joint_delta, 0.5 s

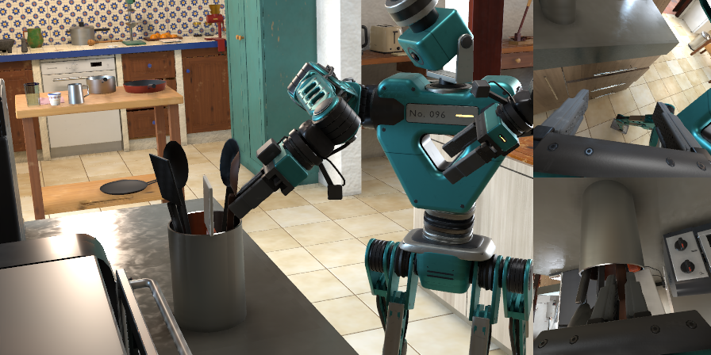R joints 109 -3 -123 37 -101 91 -88, 671 -191 204, 36 -68 -64, 86 51 -5, 15. L joints 61 49 -32 128 -72 80 4, 341 79 218, 4 -76 -65, -95 -24 22, 94. Torso joints 207. Camera 1663 364 575, -86 -43 -28, -44 90 -4

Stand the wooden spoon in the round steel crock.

R501500500501500501500515
